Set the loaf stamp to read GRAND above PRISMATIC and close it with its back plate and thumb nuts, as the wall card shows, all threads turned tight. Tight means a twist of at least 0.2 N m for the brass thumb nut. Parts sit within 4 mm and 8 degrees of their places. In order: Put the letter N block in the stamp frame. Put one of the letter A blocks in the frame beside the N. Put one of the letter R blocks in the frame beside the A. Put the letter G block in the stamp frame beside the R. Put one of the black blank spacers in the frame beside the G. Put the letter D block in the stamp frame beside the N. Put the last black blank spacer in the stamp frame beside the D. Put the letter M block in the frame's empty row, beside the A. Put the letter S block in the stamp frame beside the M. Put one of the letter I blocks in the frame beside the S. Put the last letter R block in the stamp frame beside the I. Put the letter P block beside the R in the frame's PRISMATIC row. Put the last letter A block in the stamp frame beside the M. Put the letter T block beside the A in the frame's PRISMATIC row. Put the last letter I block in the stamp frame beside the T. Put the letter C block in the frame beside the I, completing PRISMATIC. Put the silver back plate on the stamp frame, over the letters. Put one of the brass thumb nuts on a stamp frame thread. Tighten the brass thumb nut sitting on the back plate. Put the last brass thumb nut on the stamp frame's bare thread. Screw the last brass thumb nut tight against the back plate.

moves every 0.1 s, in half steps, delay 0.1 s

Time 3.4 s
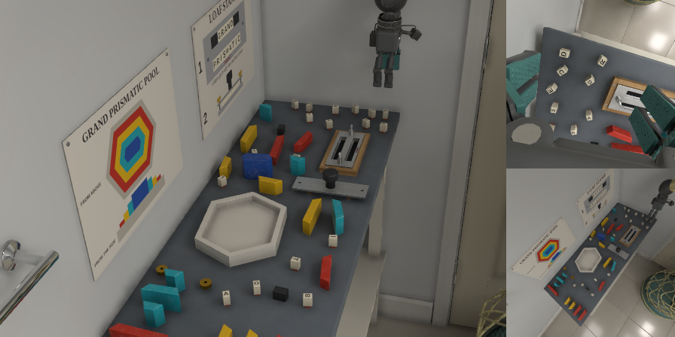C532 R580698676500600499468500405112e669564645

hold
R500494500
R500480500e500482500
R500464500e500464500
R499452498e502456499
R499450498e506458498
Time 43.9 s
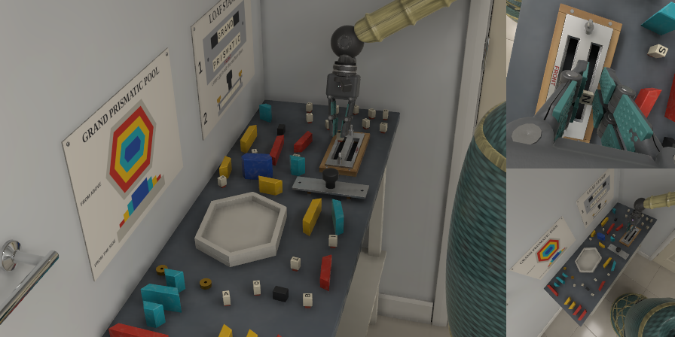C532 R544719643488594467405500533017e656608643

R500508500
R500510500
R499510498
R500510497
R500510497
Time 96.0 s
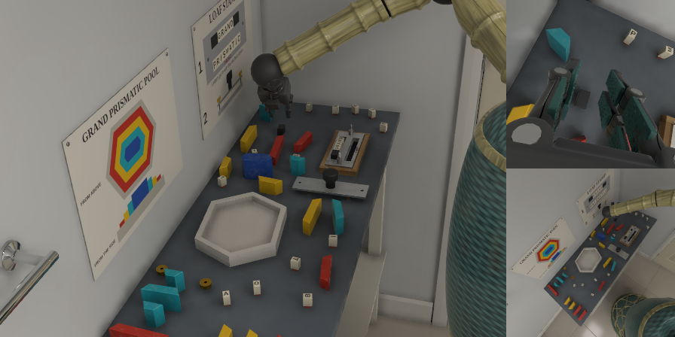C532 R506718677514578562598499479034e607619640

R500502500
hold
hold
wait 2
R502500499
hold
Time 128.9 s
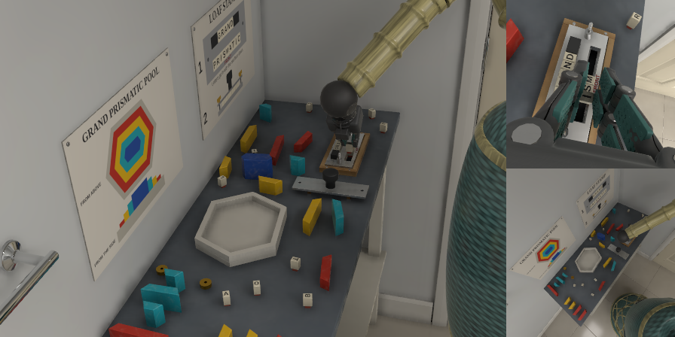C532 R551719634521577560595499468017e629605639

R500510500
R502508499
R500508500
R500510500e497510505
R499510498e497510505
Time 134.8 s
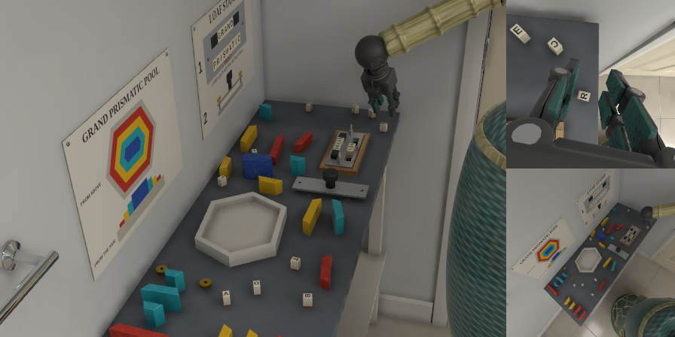C532 R580717672527587542585499447034e675616645

hold
R499506498
R499514498
R499530498500498500500
R499540498
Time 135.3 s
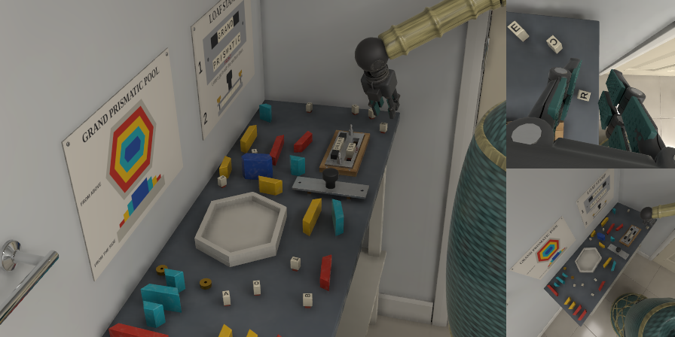C532 R580719672527587541585499447034e674617645

R499534498e492516509
R499520498
hold
hold
R499498498500500500479
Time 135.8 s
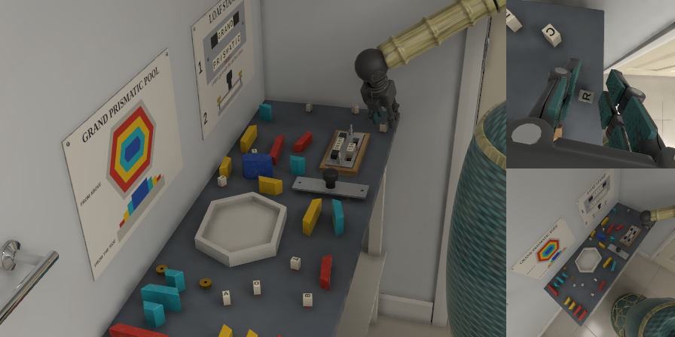C532 R580725672527587542585499448034e672619647

hold
R500500500
hold
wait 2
R499494498
R497482497
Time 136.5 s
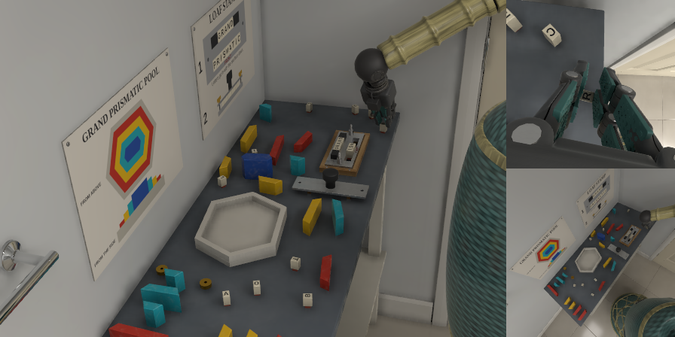C532 R580725672527587541585499448017e672619647

R494458490500498500500
R485436476500496500500e504474486
R465426451500492500500e487464485
R444432429500488500500e462454483
R431452411502486499500e437454486
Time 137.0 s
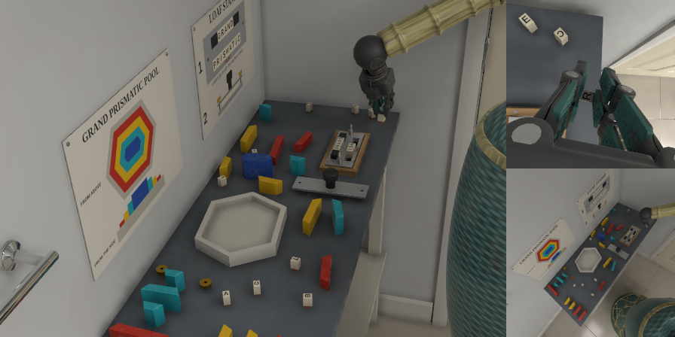C532 R576713666524587542587500451017e672614644

R425476401500486500500e420462487
R424504400499486498500e407470491
R426526403497486500500e400482491
R436540418498486501500e408494495
R452542436498490501500e425502499
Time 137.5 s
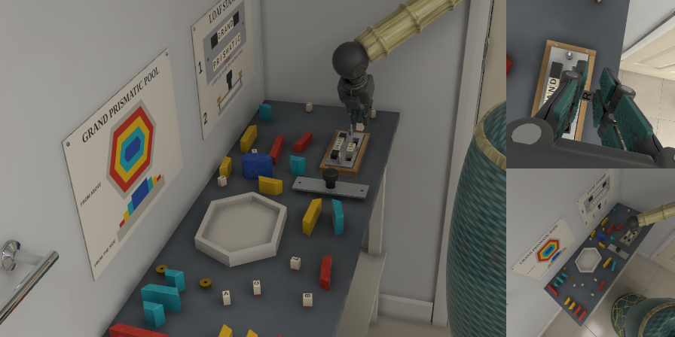C532 R557709641520587546593499463017e650604640

R473532463498494501500e453508501
R490520485
R497508497
R499502498
hold
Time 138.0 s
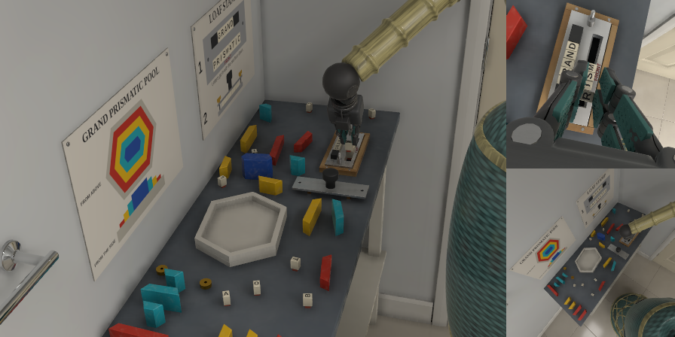C532 R550716631517587546595499468017e638604640

hold
hold
R500504497
R499508496
R499510498
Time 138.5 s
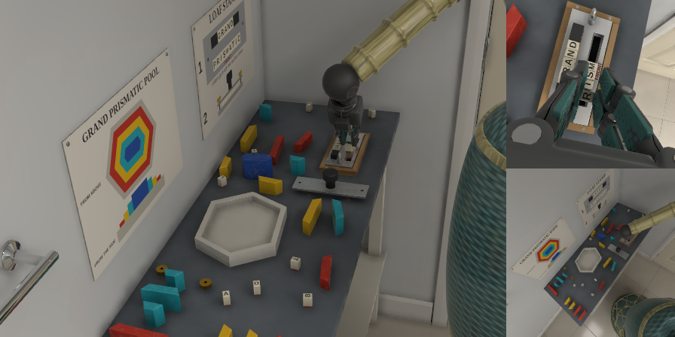C532 R550716631517587546595499468017e638605640

R500510500
R502510499
R500508497
R500508500
R500508503
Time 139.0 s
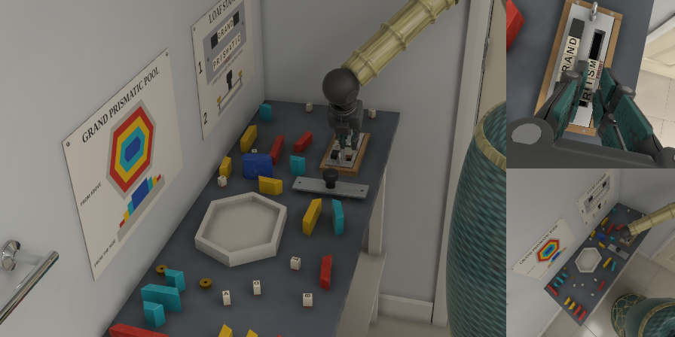C532 R550719631517587546595499468017e636605640

R500508503
R501508502
R500508500
R500508500
R500510500e497510505
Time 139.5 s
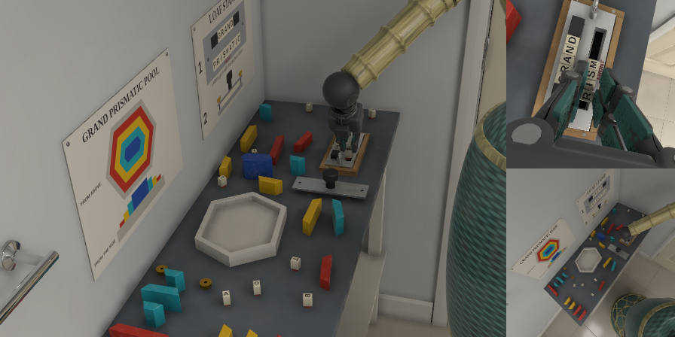C532 R550722632517587546595499467017e636606641

R499510498e498510507
R499510498
R499508498
R500504500
hold
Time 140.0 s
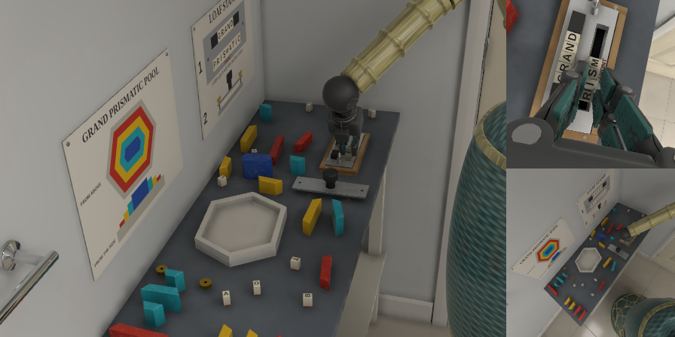C532 R550724632517587546595499468017e635608642

hold
R500504500500500500510
R500504500500500500507
hold
hold
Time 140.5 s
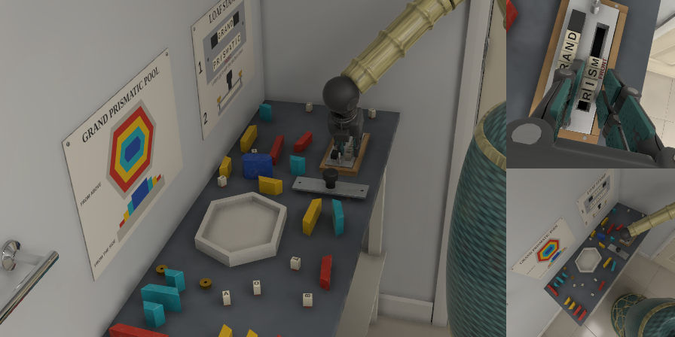C532 R550725632517587546595499468025e635608642

R499492498
R499484498
R498470504500504500500
R496448514500510500500e519482491
R492442539500524500510e515488495
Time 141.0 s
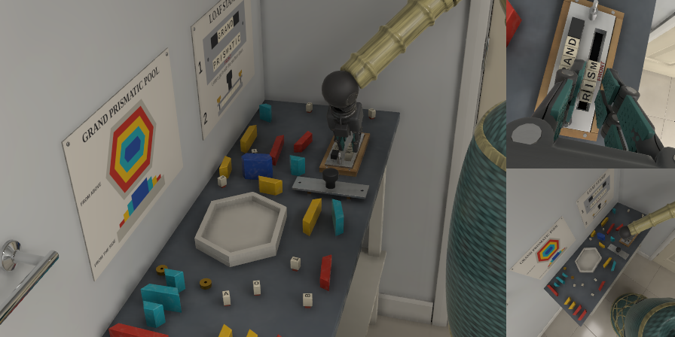C532 R550720632518587546594499466024e636606641

R484454573498546501500e497498500
R476476600496564501500e477512504
R469492617496574501500e460526508
R469498623498580501500e450536512
R470500624500580503500e445542513
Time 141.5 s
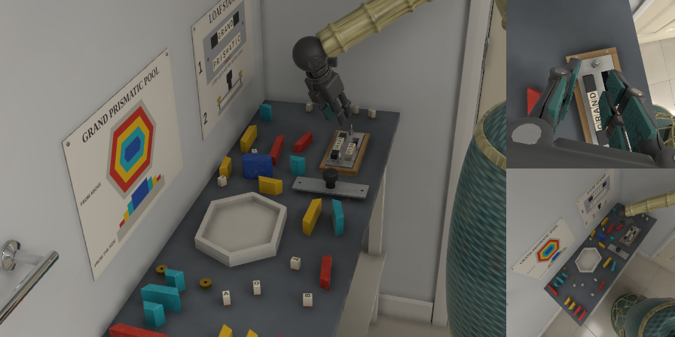C532 R544711657537589528563498423034e633608642

R468500625501580504500e444546512
R468500625501580504500e437554513
R469502623503578503500e437560510
R469502614504574505500e433564508
R473508600504564505500e434568507
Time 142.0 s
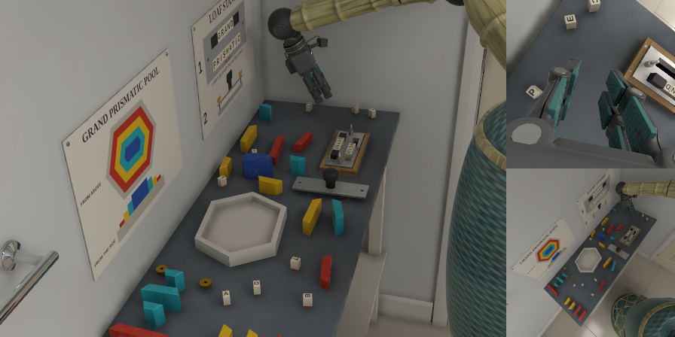C532 R535712691544590494492498400034e617622645

R479520579503550503500
R486528554503536500500
R492524528503518500500
R497514508
R500506500503500500500
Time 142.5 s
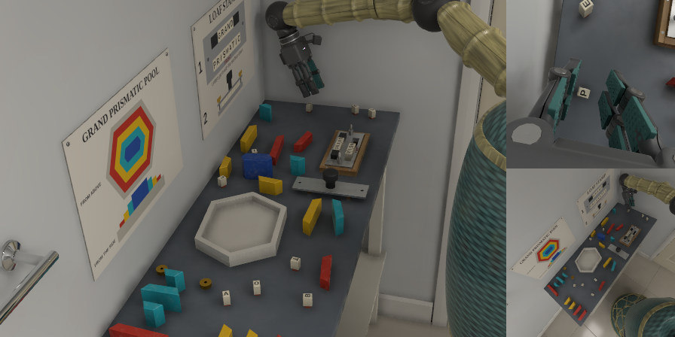C532 R531717707538590480458498409034e603638646

hold
hold
hold
R500504497500502500500
R500512497500504500500
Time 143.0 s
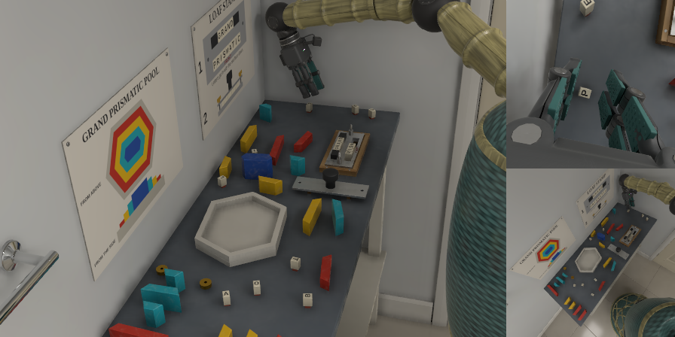C532 R531717707538591481457499410034e603638646

R499530498500504500500
R499540498500506500500
R499532498
R500518500
R500506497
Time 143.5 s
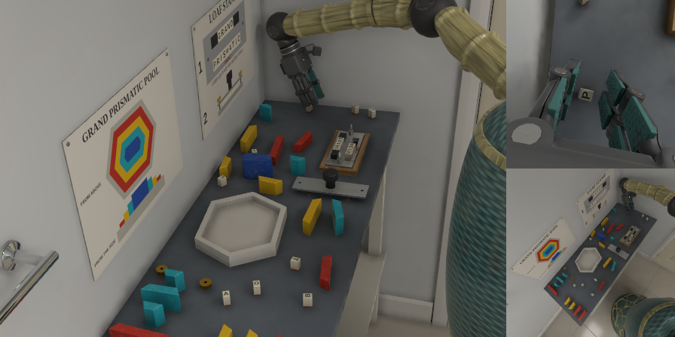C532 R531725707537590479454498411034e602642647

R500502497
hold
R500498500500500500478
hold
hold
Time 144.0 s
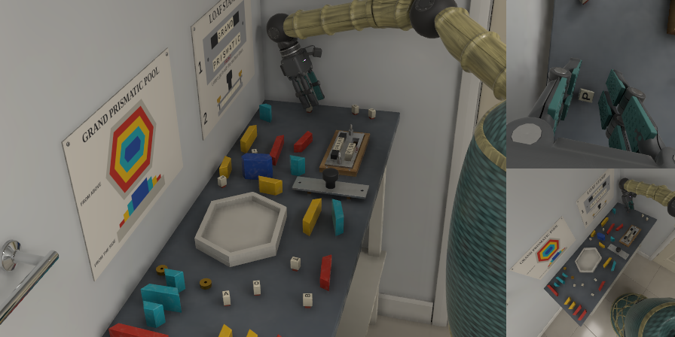C532 R531726707537591479454498411031e602642647

R499500498
hold
hold
R500492500
R500480497500498500500
R504456486501492502500e521466500
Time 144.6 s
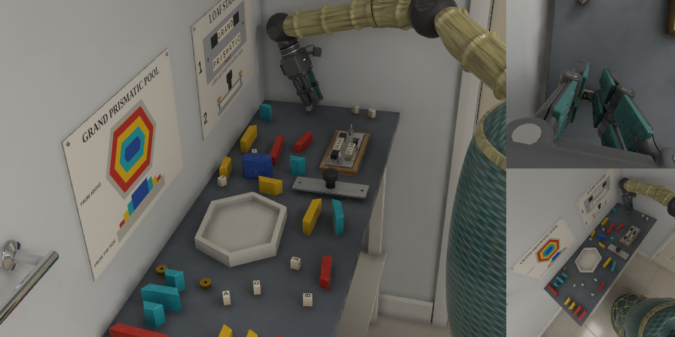C532 R531725707537591479454498411017e601642647

R508434469502482499500e536448498
R514424440500464500500
R519432412500446500500
R525452394500434500500
R527472381499428498500e573430490
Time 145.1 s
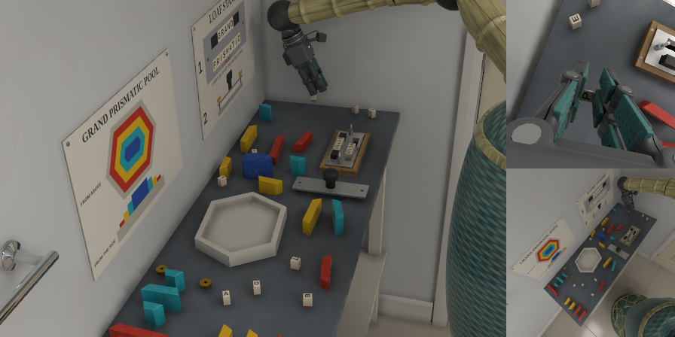C532 R534709692541591494486500401017e613625645

R529490377497424497500e572446491
R529498377496422498500e566454491
R527500373497422500500e560462490
R526500371499422498500e556468491
R527510373499422498500e549478495
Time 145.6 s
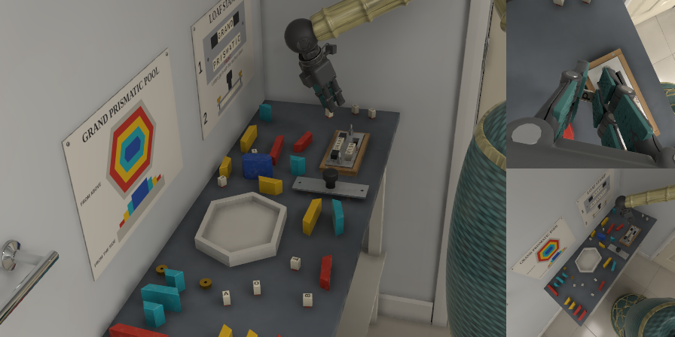C532 R542706658535591524556500417017e632609642

R526522377497424500500e540486497
R523536392497434500500e527496500
R519544415499446498500e511506504
R511538445499466498500
R505524475497484500500
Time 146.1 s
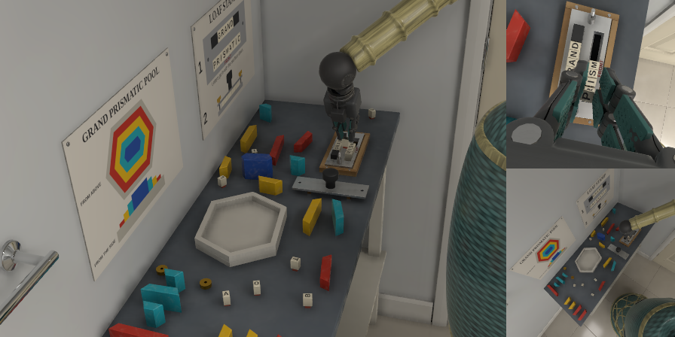C532 R548714630515591540593500464017e641606641

R501512492
hold
hold
hold
hold
R502504499
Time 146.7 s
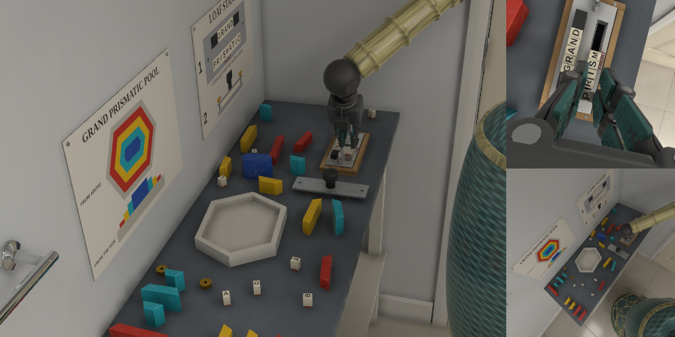C532 R549716628514591539595500468017e641606642

R502510499
R500512500
R500510500
R500506503
R501506504
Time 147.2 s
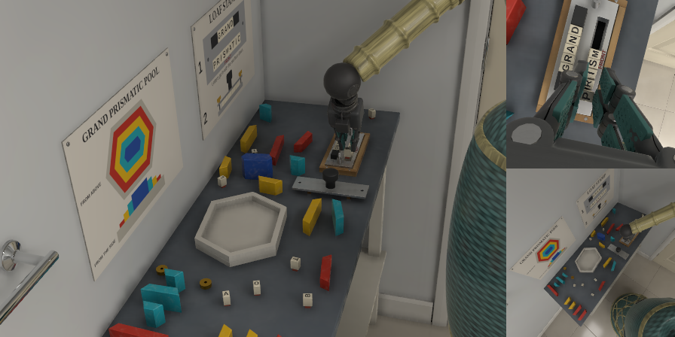C532 R549719628514591539595500468017e640607642

R501506504
R500508503
R500508500
R499508498
R499508498e497510505
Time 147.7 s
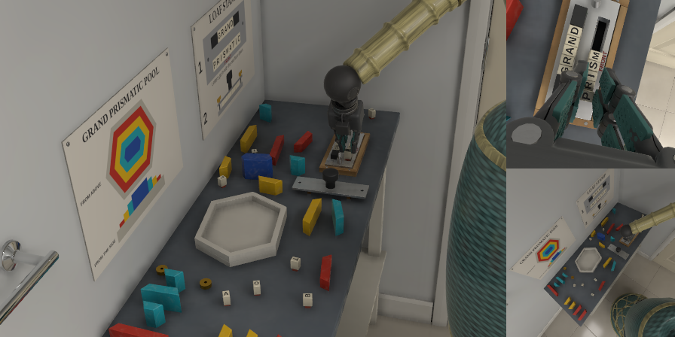C532 R549721629514591539595500468017e640608643

R500510500
R500510500
R500512500
R499510498
R500508497
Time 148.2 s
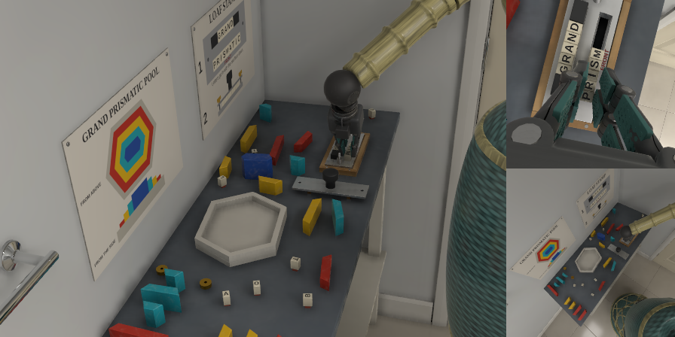C532 R549724629514591539595499468017e639610644

hold
hold
hold
R500500500
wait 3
R500500500500500500510
R500500500500500500508
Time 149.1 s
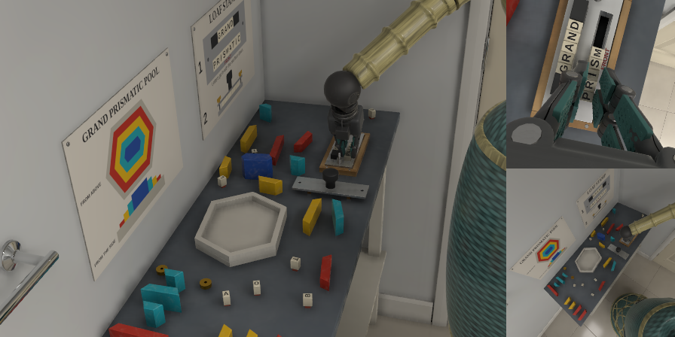C532 R549724629514591539595500468017e638610644

hold
hold
R499498498
R499490498
R499476496500498500500
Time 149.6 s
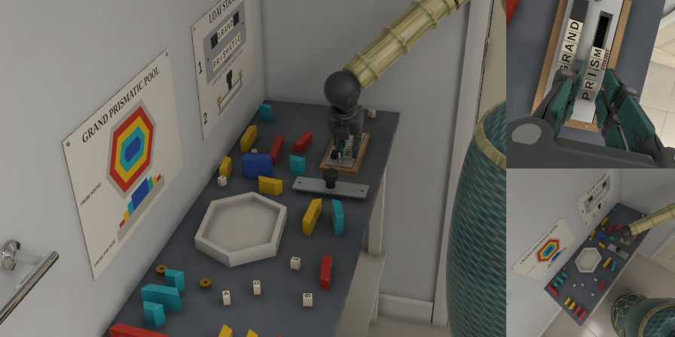C532 R549724629514591539595500468025e638610644

R491452484500494500500
R478440466502486499509e498470483
R459450435502470499500e470470478
R442472405502458499500e441472475
R430488389502450499500e417476471
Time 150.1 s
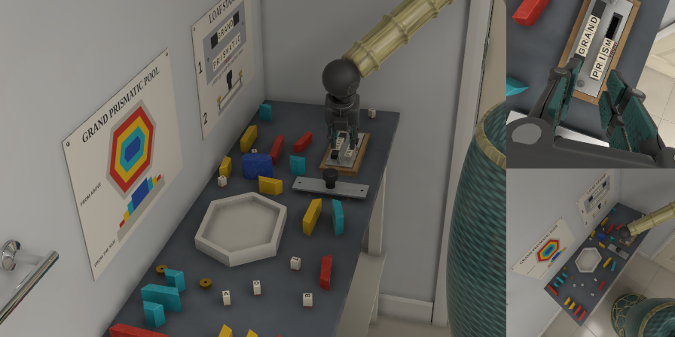C532 R543712619507591541599500484034e637603640

R425498380503446500500e409482468
R424500378503446500500e406486465
R425502377501444502500e409490462
R425502377501444502500e412492463
R425502377500444500500e412496460
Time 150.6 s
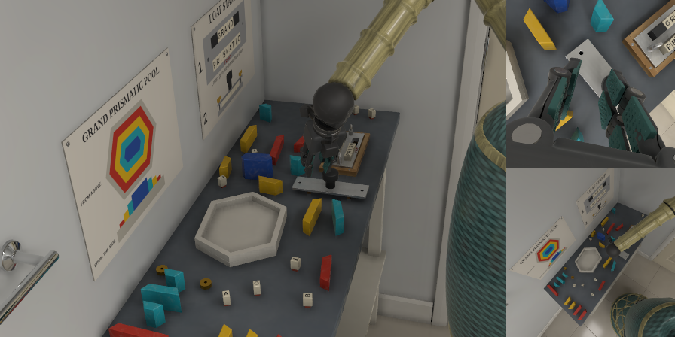C532 R523711586486589542594499534034e612598630

R424500376498444501500e416500459
R422500377500444503500e421504458
R425500377500444503500e421510458
R425500377500444503500e424512455
R424500376500444503500e427516455
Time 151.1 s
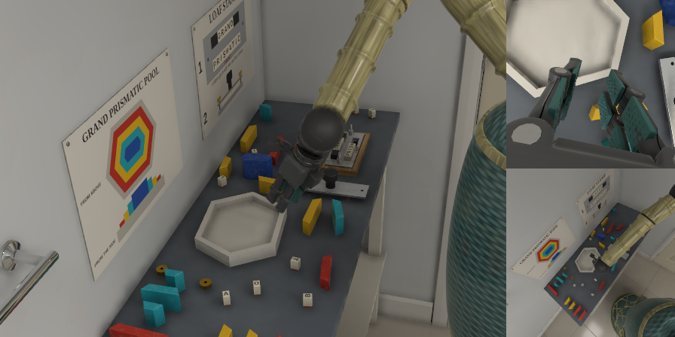C532 R502711552466589530565499576034e589598617

R424502376498444504500e428522457
R422500377498444504500e432524458
R425500377498444504500e434528457
R427502376498444504500e435532459
R429502384498446504500e438534459
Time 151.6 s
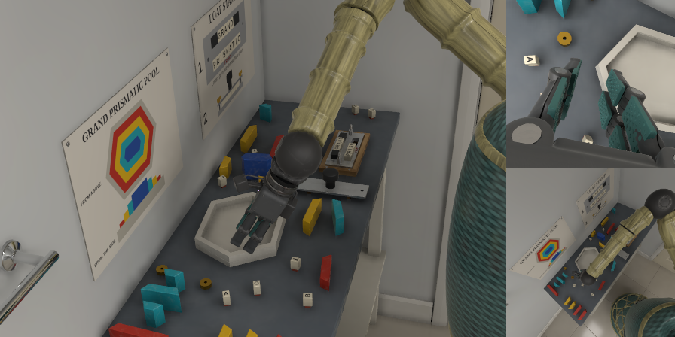C532 R482711518453588509518500598034e568603604

R440514404498456504500e444538466
R457524432498468504500e456540477
R476524463497482503500
R491518487498492501500
R499510498
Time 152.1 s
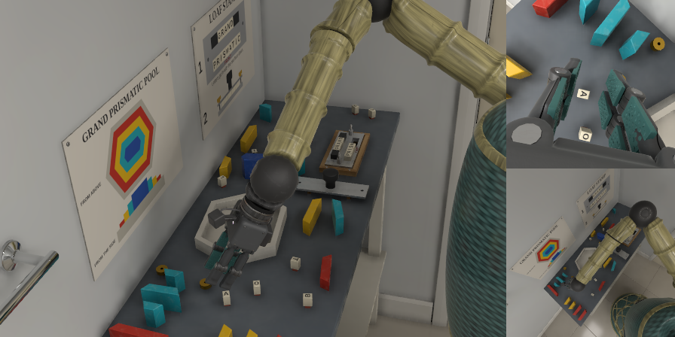C532 R470715499451587494488501599034e555611595

hold
hold
R498500501
hold
hold
R500504500
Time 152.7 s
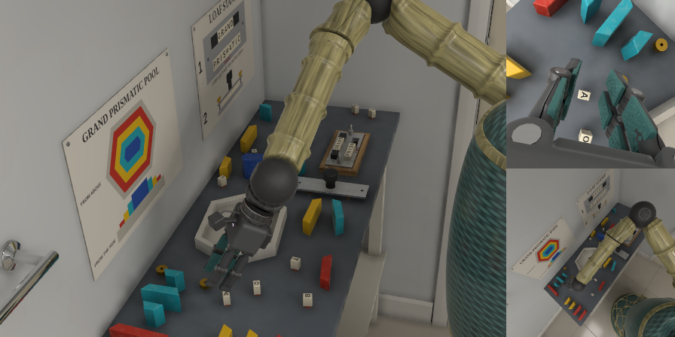C532 R470716499451587493487501599034e554612595

R500510500
R500524500500502500500
R500538500e486522499
R500536500e487524501
R500524500e492514499
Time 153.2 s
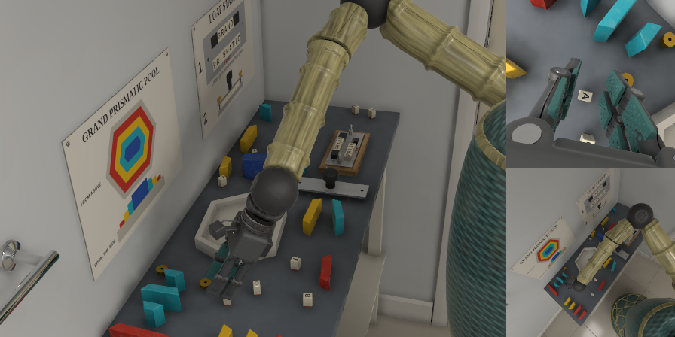C532 R470722499451587494488501599034e552615594

R500512500
hold
R500502500
R502500499500500500479
hold
